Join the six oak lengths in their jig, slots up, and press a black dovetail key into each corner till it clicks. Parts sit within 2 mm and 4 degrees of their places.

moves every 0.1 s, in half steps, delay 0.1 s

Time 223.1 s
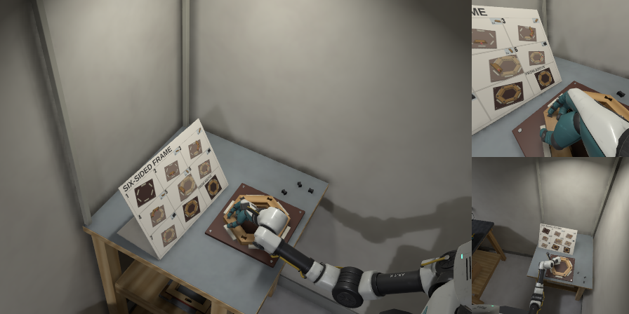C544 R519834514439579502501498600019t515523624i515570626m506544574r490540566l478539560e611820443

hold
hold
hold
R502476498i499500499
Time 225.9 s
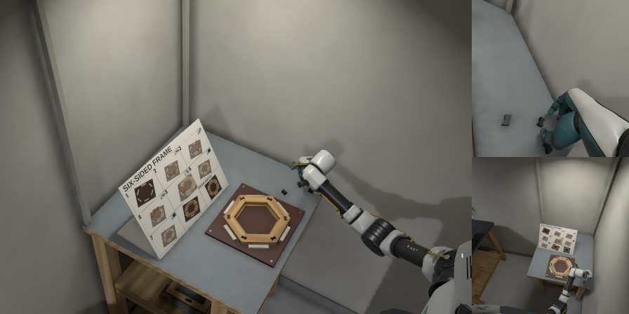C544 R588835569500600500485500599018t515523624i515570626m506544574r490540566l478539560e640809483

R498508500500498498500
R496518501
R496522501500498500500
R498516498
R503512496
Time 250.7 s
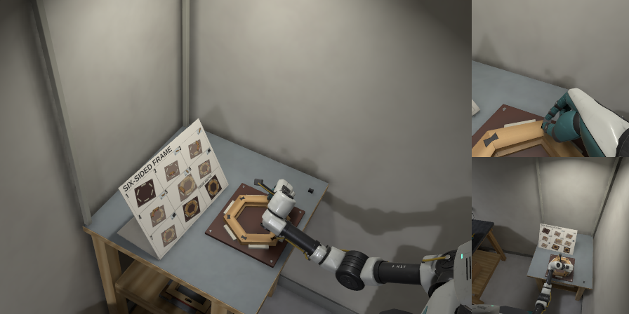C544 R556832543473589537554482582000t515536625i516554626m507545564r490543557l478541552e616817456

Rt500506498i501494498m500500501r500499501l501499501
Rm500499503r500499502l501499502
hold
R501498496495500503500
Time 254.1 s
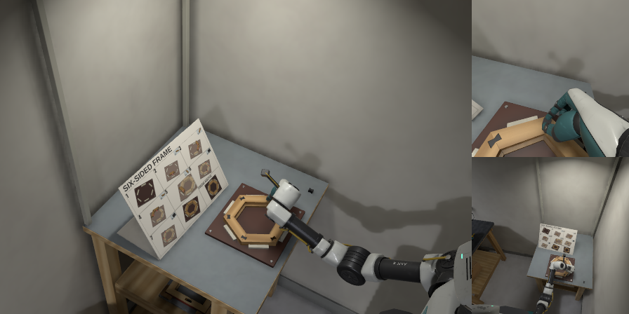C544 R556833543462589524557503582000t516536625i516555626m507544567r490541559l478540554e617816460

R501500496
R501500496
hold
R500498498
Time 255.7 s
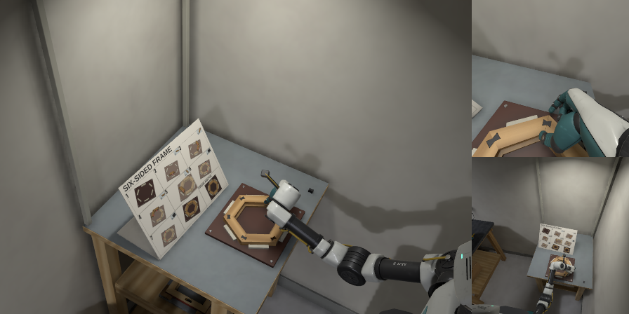C544 R556834543462589524557503582025t515519624i515574624m506544572r490540564l479539558e618816460

Ri500495501l500500501
hold
hold
hold
R499488496
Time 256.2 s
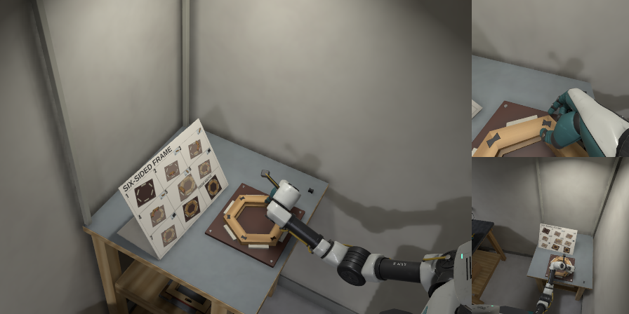C544 R556834543462589524557503582018t515524625i515571625m506543574r490540566l479539560e618816460

R498476491
R494468487
R490472480
R485480475m500500501
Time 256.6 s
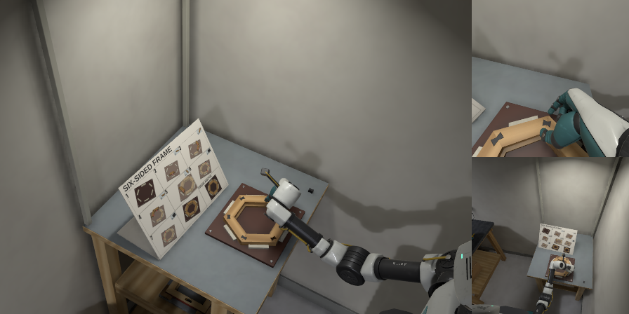C544 R556830542462589524557503582018t515524625i515571625m506543574r490540566l479539560e617816460

R485490473
R490498480
R496508489
R499514496
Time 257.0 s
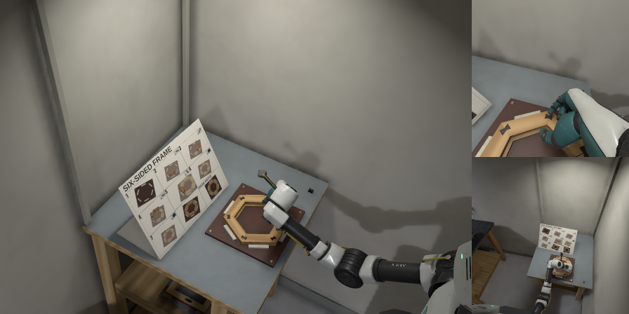C544 R553829538462589524557503582018t515524625i515570625m506543574r490540566l479539560e614815457

R500516498
R500516498
R501514496
R501510496
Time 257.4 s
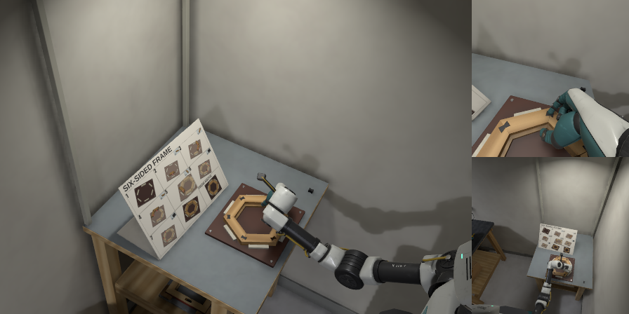C544 R553833538462589524557503582018t515524625i515570625m506543574r490540566l479539560e615816456

hold
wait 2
Ri500499500
R500498498
R502480498
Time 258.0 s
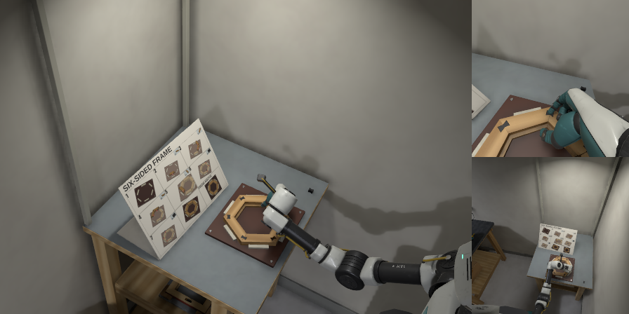C544 R553834538462589524557502582018t515524625i515570625m506543574r490540566l479539560e615817456

R504456501500498500500i499499500
R519424508505500503500
R538412516509500506500
R562424527513500509500
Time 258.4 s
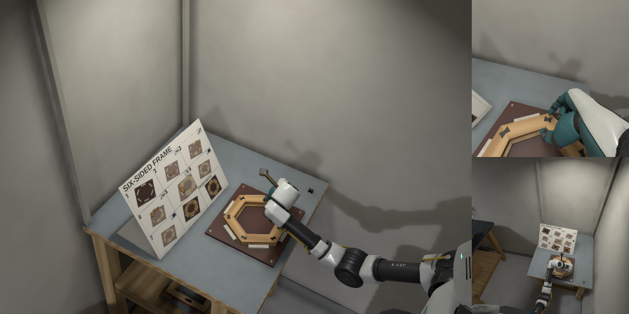C544 R555825539461588526557501582018t515524625i515570625m506543574r490540566l479539560e615815458

R582446537515500509500
R595474543513500507500
R597490546509498504500
R597504546504496501500
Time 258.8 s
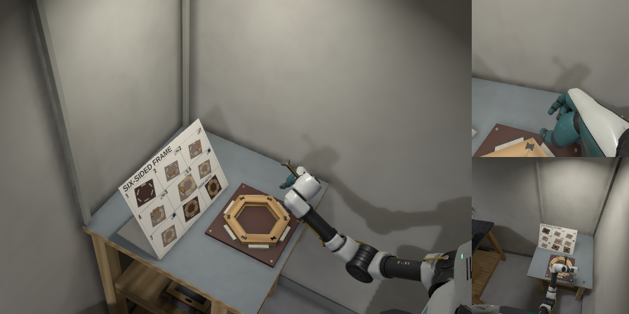C544 R568816546457584532557498582018t515524625i515570625m506543574r490540566l479539560e626819465

R597510546500494498500
R595522543495494495500
R589534542491492492500
R577554536489492492500
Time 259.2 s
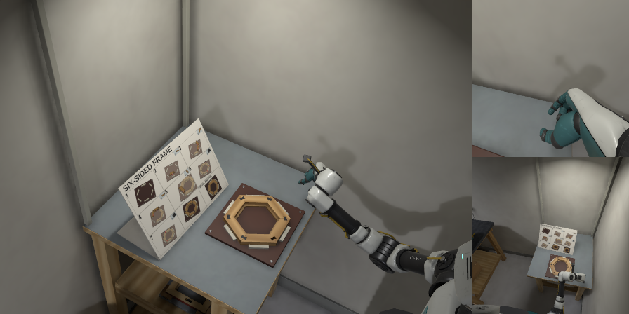C544 R589820556457585530554497584018t515524625i515570625m506543574r490540566l479539560e648821475

R562568529489492492500
R538568514
R518552504
R505528497
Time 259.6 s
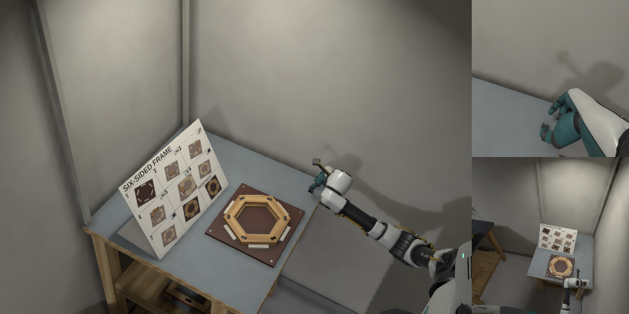C544 R599831561459588524550500587018t515524625i515570625m506543574r490540566l479539560e665819480

R500508498
R500498498
hold
hold
R498508502
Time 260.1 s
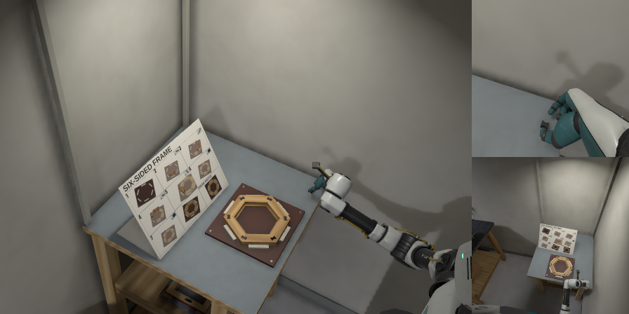C544 R599835561459588524550500587018t515524625i515570625m506543574r490540566l479539560e666820479

R495518503
R495522503
R498516500500500500500
R500512498
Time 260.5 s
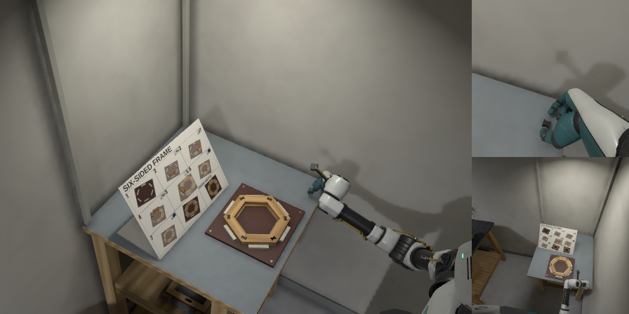C544 R599839562459588523550500587018t515524625i515570625m506543574r490540566l479539560e665821478

R501510496
hold
hold
R502496498
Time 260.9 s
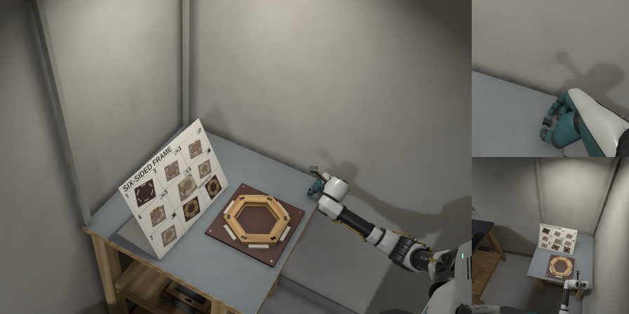C544 R599841562459588523550500587018t515524625i515570625m506543574r490540566l479539560e665822477

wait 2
Rt499506500i500495500
hold
Rt500506500i501494500
Rt500506500i500494500
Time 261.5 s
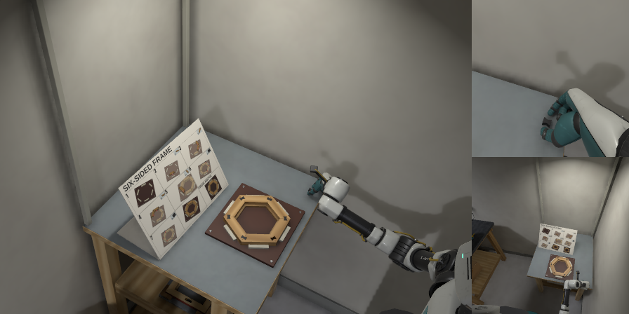C544 R599841562459588523550500587012t515528625i515567626m506543574r490540566l479539560e665822477

Rt500506500i500495500
Rt500506500i500494500
Rt500506500i501494500
Rt500506500i501494500
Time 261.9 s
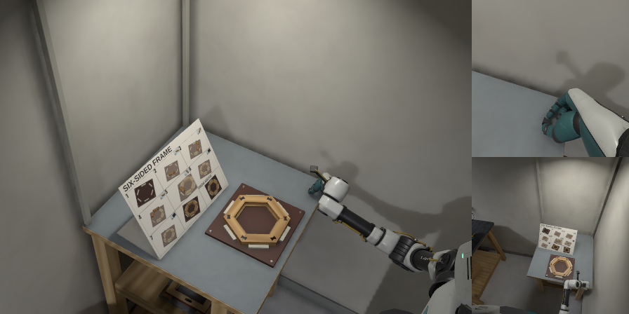C544 R599841562459588523550500587002t515535625i515560626m506543574r490540566l479539560e665822477

Rt500506500i501494500
Rt501505498i501495498m500500499
Rt501509496i501491496m500500497r500500498l500501498
Rt502513494i502488494r500500497l501500497
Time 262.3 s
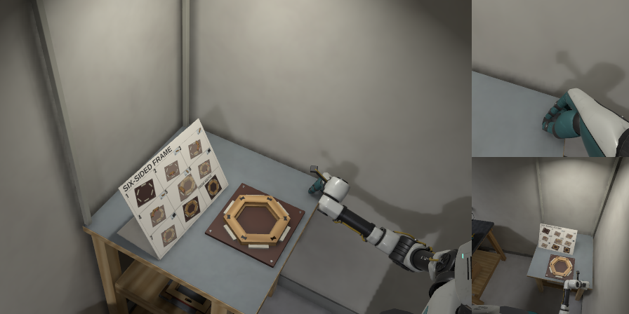C544 R599841562459588523550500587000t515537626i516557627m506543574r490540566l479539560e665822477

R498484498i502489496m500500497l501500497
R497458495500498500500m500500497r500500497l501501497
R487430485504492499500t501512496m500500497r500500497l501500497
R472410466509484498500m500500497r500500497l500500498
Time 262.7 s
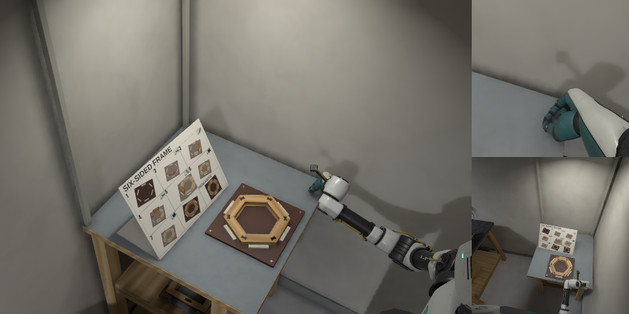C544 R599839562459588523550500587000t515539624i516557626m506544571r490540563l479539556e665821478

R456410444511474498500t501511497m500500497r500500497l500500498
R443422426512468500500
R438440412512462500500m500500497r500501497l500501498
R436454404510460502500
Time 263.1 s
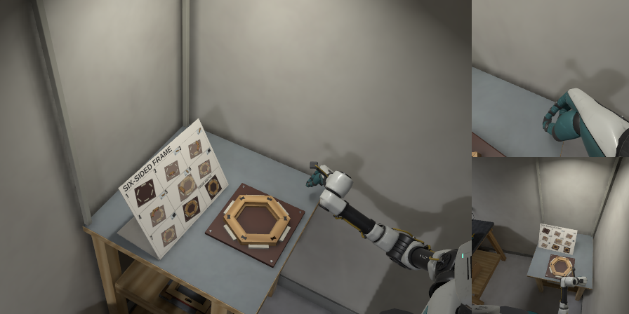C544 R591823553457587522536494593000t515538624i517556626m506544567r490540559l479540553e662821478

R436464400508460502500t502511496m500500497
R436474400504460501500m500501498r499501499l500501499
R438482402502458500500
R441488407498456500500
